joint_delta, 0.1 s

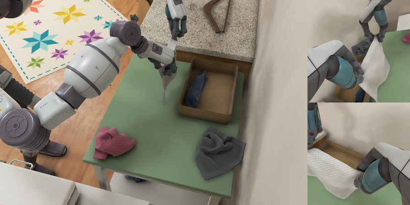R joints 107 31 -66 98 -125 80 -113, 832 7 261, 0 26 -96, 100 -1 0, 0, tips 21 48 152, 30 70 154, 6 69 153. L joints 148 44 -120 86 124 -48 -21, 841 187 304, 0 -1 -100, -63 78 0, 0, tips 22 -51 152, 29 -70 155, 6 -66 153. Torso joints 406. Camera 1004 -855 1079, -16 63 -76, 97 23 -1

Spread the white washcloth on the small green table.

R520490490486503520474499t502512496i500493498m500497499 L505504494528411527642500t503478491i500517493m501505498
